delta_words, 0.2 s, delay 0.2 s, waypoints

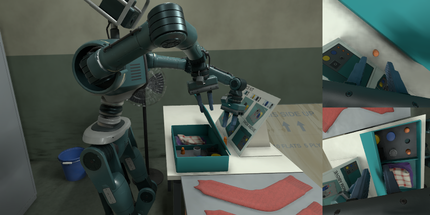R 174 244 806, 20 98 2, -98 21 -2, 28. L 317 388 962, -20 98 -9, -42 0 91, 40. Base. Camera 1309, -1 28 96, 100 3 0

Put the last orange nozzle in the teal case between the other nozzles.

R right 0 tipaway 0 L left 4 down 22 near 2 tipright 1 B500500500
